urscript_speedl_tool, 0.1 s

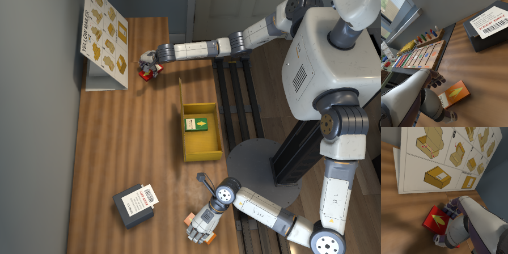R -135 1238 962, 0 100 0, -74 0 67, 57, tips 16 10 124, 21 85 126, 4 80 126, -12 80 122, -28 70 109. L 92 1216 253, 0 100 0, 67 0 74, 78, tips 15 -1 125, 21 -94 126, 3 -93 125, -12 -94 121, -28 -95 107. Camera 1256, 4 88 47, 100 -5 0

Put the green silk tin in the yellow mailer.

speedl(in_tool([0.000, 0.000, 0.000, 0.00, 0.00, 0.00]), a=5) # right
rq_move(106) # right
set_thumb([0.000, 0.000, 0.000]) # right
set_index([0.000, -0.010, 0.000]) # right
set_middle([0.000, 0.000, 0.000]) # right
set_ring([0.000, 0.000, 0.000]) # right
set_little([0.000, -0.016, 0.000]) # right
speedl(in_tool([0.000, 0.000, 0.000, 0.00, 0.00, 0.00]), a=5) # left
rq_move(48) # left
set_thumb([0.000, 0.000, 0.000]) # left
set_index([0.000, 0.000, 0.000]) # left
set_middle([0.000, 0.000, 0.000]) # left
set_ring([0.000, 0.000, 0.000]) # left
set_little([0.000, 0.000, 0.000]) # left
